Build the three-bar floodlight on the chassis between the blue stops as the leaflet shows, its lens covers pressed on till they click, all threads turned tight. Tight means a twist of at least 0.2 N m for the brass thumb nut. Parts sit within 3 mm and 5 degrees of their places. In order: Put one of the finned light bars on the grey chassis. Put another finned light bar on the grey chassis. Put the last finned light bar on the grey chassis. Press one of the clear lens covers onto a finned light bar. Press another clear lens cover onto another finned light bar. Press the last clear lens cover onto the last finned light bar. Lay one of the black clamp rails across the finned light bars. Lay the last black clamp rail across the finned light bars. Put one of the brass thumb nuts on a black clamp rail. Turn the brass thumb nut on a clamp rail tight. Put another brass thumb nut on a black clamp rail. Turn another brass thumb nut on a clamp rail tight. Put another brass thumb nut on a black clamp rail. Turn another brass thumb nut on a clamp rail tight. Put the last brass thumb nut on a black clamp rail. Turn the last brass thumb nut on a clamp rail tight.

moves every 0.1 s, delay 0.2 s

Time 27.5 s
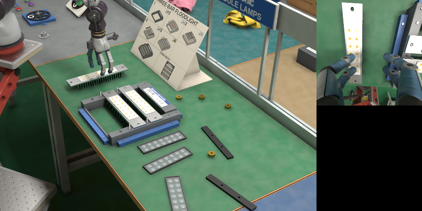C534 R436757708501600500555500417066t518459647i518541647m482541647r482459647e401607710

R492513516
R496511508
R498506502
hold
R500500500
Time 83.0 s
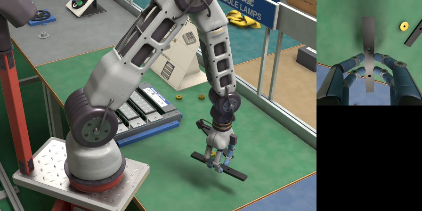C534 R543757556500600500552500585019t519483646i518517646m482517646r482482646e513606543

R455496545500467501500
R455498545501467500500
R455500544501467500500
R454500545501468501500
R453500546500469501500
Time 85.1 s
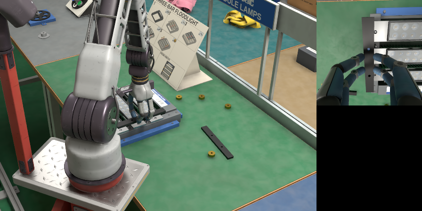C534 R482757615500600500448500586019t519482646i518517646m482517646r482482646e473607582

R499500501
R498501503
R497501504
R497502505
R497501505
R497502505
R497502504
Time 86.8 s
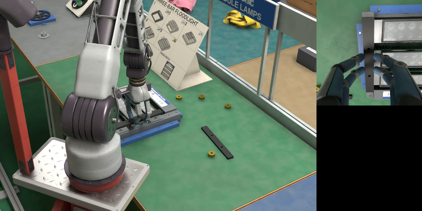C534 R479762619500600500448500586019t519482646i518517646m482517646r482482646e472611587

R499506500
R499505500
R500505500
R500504500
R500502500
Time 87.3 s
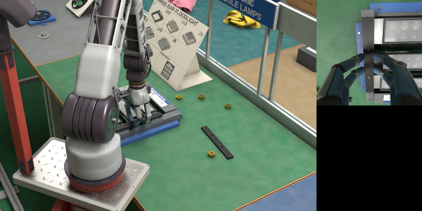C534 R479765619500600500448500586019t519482646i518517646m482517646r482482646e472614589

R500500500
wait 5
R500499500t500509497i500487496m500488496r500512496
Rt500503499i500495499m500495499r500505499
Rt500499500i500501500m500501500r500499500
R500497500
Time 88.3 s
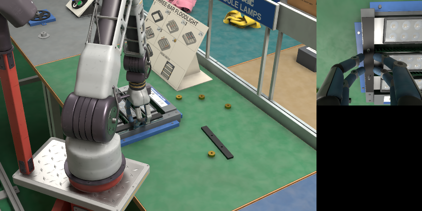C534 R479765619500600500448500586019t519482647i518518646m482517646r482482646e472614589

R500490500t500499500
R501483500499501500500t500501500
R504478499499503500500t500498500i500502500m500502500r500498500
R510478499500506500500t500495500i500506500m500506500r500494500
R522484496500513500500t500493500i500507501m500507501
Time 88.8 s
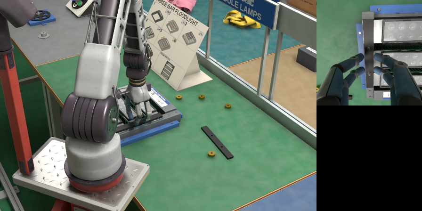C534 R480759619500600499450500586022t519481647i518519646m482518646r482481646e471610585

R536492494500521500500
R548498492500531500500r500497501
R553500491500537500500
R554501491500540499500m500501500r500499500
R552500492499541499500
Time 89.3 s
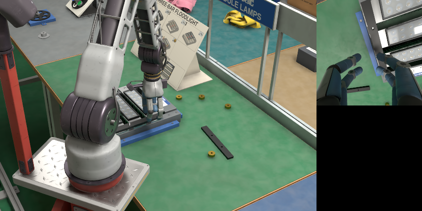C534 R498755616499600500488500599035t519474647i518525647m482525647r482474647e482608579

R550500492499542499500
R550501492500542499500
R551501491500541499500
R553503492500541499500
R555507491500539499500
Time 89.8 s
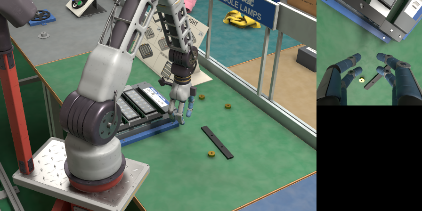C534 R524755612500600500557500582035t519474647i518525647m482526647r482474646e496611574

R555512491500536499500
R550519491500526500500
R541524493500515500500
R527526495500506499500
R516526498500502499500
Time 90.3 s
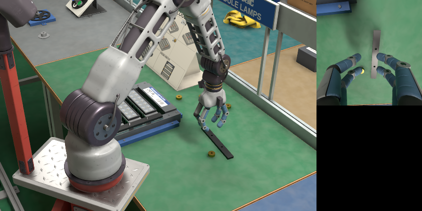C534 R549762608499600500590501543035t519474647i518525647m482526647r482474646e513621572

R507521499
R504515500
R501507500
hold
hold
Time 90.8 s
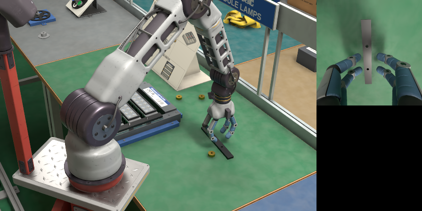C534 R554771607500600500591500541035t519474647i518525647m482526647r482474646e518628575

hold
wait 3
R497504499
R494509499
R494513499
R498513500
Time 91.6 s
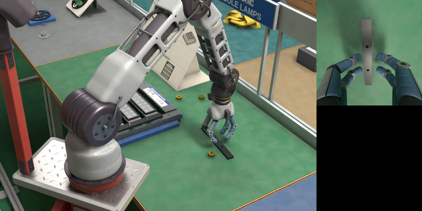C534 R553773607500600500591500541035t519474647i518525647m482526647r482474646e519629575

R500511500
R501508500
R500505500
Ri500501500
Rt500502500i500499500m500499500r500501500
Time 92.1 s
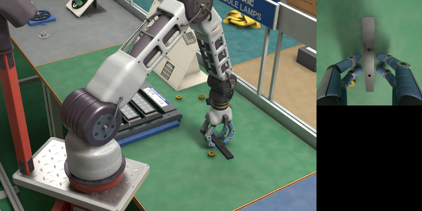C534 R552777607500600500591500541035t519474647i518525646m482525646r482474646e520632577

Rt500506500i500495500m500495500r500505500
Rt500509500i500492500m500492500r500508500
Rt500505500i500496500m500491500r500510500
Rt500505500i500496500m500496500r500504500
Rt500505500i500496500r500499500
Rm500501500r500499500
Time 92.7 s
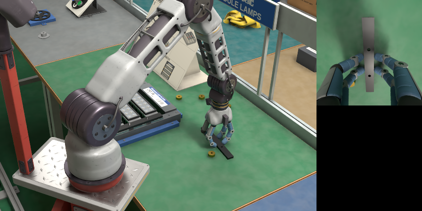C534 R552777607500600500591500541022t519481647i518519646m482519646r482481647e520632577

Rt500503499i500496499m500495499r500505499
Rt500507497i500490496m500488496r500512496
Rt500512495i500484494m500482494r500518494
R500503499
Rm500484494r500516494
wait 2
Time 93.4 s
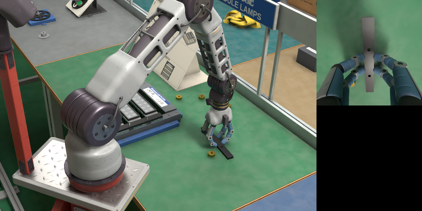C534 R552777607500600500591500541019t519483646i518517646m482517646r482482646e520632577

R499495500
R498486500
R494473504500501500500
R489465507500503500500
R478462514500508500500
R468465520500514500500
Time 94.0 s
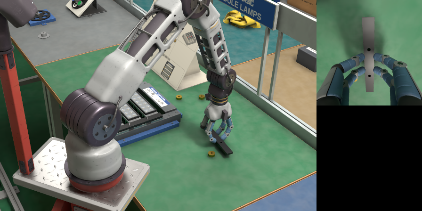C534 R550768608500600500592500540019t519483646i518518646m482517646r482482646e515625575

R457471527499520500500
R450478529499524500500
R446486532500527500500
R445492533500529500500
R444497534500531500500
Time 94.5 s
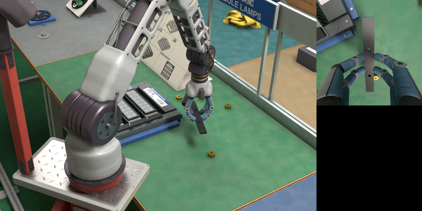C534 R528755621500600500600500506019t519483646i518518646m482517646r482482646e498615578

R444499534500532500500
R444499534500532500500
R444500534500532500500
R444500534501531500500
R444500534501530500500
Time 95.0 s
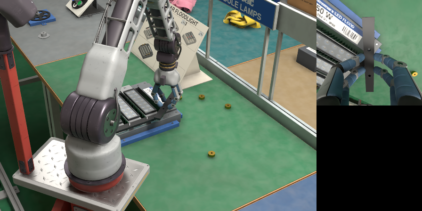C534 R500754638500600499589499454019t519483646i518518646m482517646r482482646e481615588

R444500534501528500500
R444501533500526500500
R445501533500522500500
R447501532500517501500
R452502529501509501500
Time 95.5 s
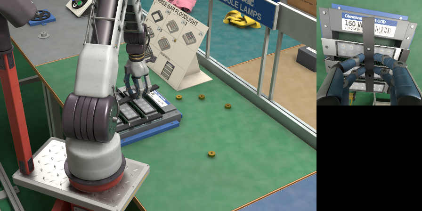C534 R472755655501600499559499419019t519483646i518518646m482517646r482482646e464619596

R458503525
R466503520
R473504516500500500500
R482505511
R488505507
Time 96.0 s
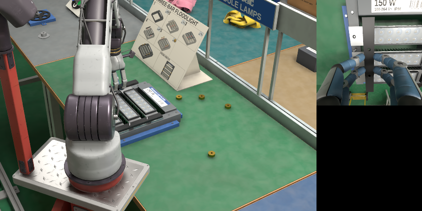C534 R452756667500600500552500415019t519483646i518518646m482517646r482482646e453625602

hold
hold
hold
R500500500
hold
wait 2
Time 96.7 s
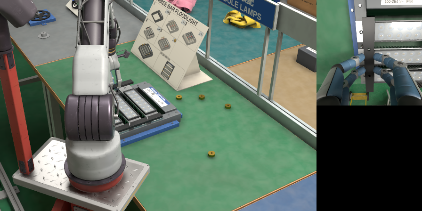C534 R449758668500600500552500415019t519483646i518518646m482517646r482482646e452627604

R499500501
R498500503
R498501504
R498501505
R497501505500500501500
R497501506
R498501505
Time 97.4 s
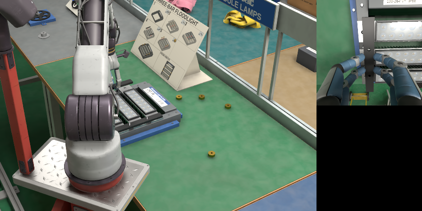C534 R449758670500600500552500415019t519483646i518518646m482517646r482482646e451629605

R498501505
R498502504
R498504503
R499505501
R499505501
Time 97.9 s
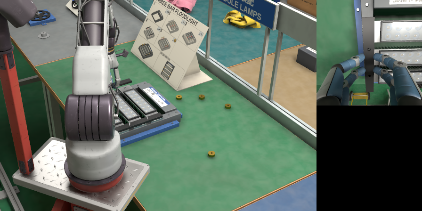C534 R447759672499600500552500415019t519483646i518518646m482517646r482482646e451631606

R500505500
R500506500
R500506500
R500506500
R500505500501500500500
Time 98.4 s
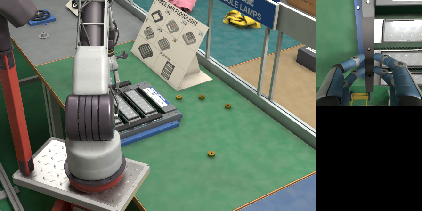C534 R447762673499600500552500415019t519483646i518518646m482517646r482482646e451633607

R500505500
R500505500
R500505500
R500504500
hold
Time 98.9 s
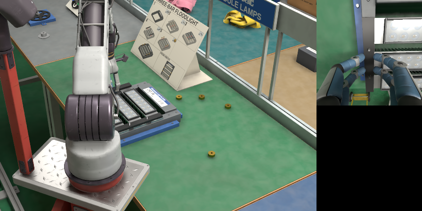C534 R447765673499600500552501415019t519483646i518518646m482517646r482482646e450634608

R500500500
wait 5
Rt500506498i500491497m500490497r500510497
R500499500t500501500i500498500m500498500r500502500
Rt500499500i500501500m500501500r500499500
R500497500
R500491500t500499499i500501499m500501499r500499499
R502483500t500501500i500499500m500499500r500501500
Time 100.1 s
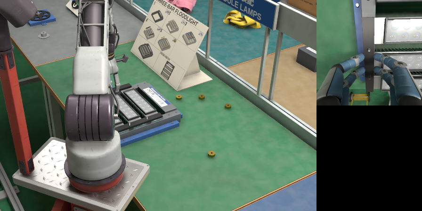C534 R447765673499600500552501415022t519481647i518519646m482519647r482481647e450634608

R509479499t500498500i500503500m500503500r500498500
R519480499500498500500t500494500i500506500m500506500r500494500
R534486498500490500500t500494500i500506500m500506500r500494500
R547492497499480500500
R558497496499470500500
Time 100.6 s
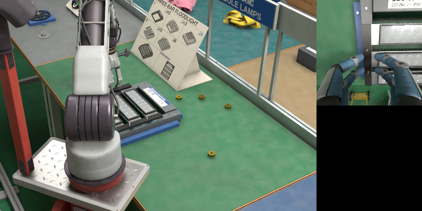C534 R452756673499600501554501416029t519477646i518522646m482522646r482478646e455628604

R562499496500463500500
R561500496500460500500
R557501496500459500500
R554501497500458500500
R553500496500458500500
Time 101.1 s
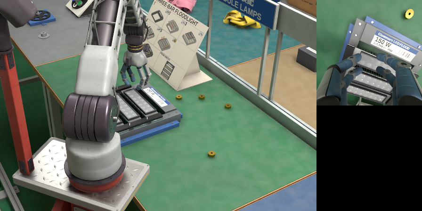C534 R481755671499600500591501458034t519475646i518525646m482525646r482475646e471629603

R551500497500458500500
R550500497500459500500
R549501497500459500500
R550500496501459500500
R551500496501458500500
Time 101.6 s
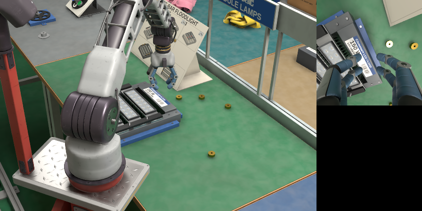C534 R507755669499600499596501528034t519475646i518525646m482525646r482475646e485632601

R552500497500458500500
R553501497500458500500
R555501496500459500500
R559502496500459500500
R562505496500461500500
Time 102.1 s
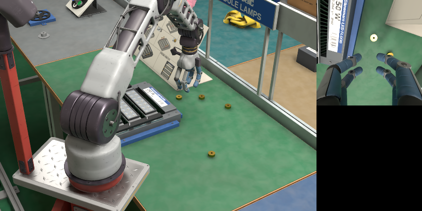C534 R533755667499600500554501584034t519475646i518525646m482525646r482475646e499639599

R564508496501467500500
R562512495501474500500
R554518496500485500500
R544523497500494499500
R530525498
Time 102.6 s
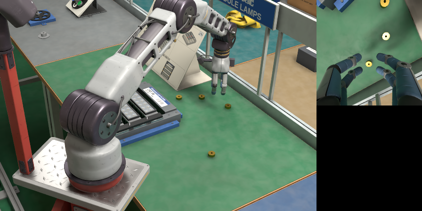C534 R563759665499600500500500600034t519475646i518525646m482525646r482475646e515656597

R519524499
R509520500
R504515500500500500500
R501507500
hold
